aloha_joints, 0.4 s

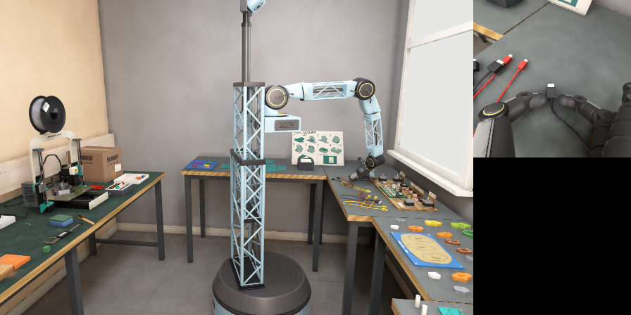R joints 8 80 8 86 72 44 -79, 727 185 9, 5 75 -66, 99 4 13, 17, tips 0 -21 157, 30 125 156, 0 19 160, -30 125 157. Torso joints 738. Base. Camera -506 -1774 635, 19 96 -21, 98 -19 0
[0.140, 1.394, 0.136, 1.506, 1.254, 0.769, -1.376, 0.11, 0.000, -0.021, 0.157, 0.030, 0.125, 0.156, 0.000, 0.019, 0.160, -0.030, 0.125, 0.157, 0.738, 0.000, 0.000, 0.000]

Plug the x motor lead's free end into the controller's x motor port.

[0.140, 1.396, 0.137, 1.506, 1.255, 0.769, -1.375, 0.05, 0.000, -0.016, 0.158, 0.030, 0.125, 0.156, 0.000, 0.013, 0.160, -0.030, 0.124, 0.158, 0.738, 0.000, 0.000, 0.000]
